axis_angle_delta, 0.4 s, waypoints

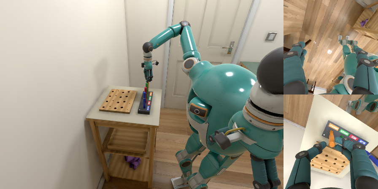R 271 -443 1008, 0 0 -100, -10 99 0, 21, tips 0 -20 146, 12 18 147, -12 18 147. L 318 371 1203, 0 0 -100, 0 -100 0, 126, tips 0 75 145, 12 -74 147, -12 -74 147. Base. Camera 562 499 1525, -21 -81 -55, -97 26 -1

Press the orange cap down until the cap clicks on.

right position: -1.0 0.6 5.7; rotation: -0.16 -0.75 0.65 0.6; gripper: 9.4; thumb: 0.0 -3.8 0.0; index: 0.0 3.9 0.0; middle: 0.0 3.8 0.0
left position: 0.0 0.0 0.0
base: 0.0 0.0 0.0
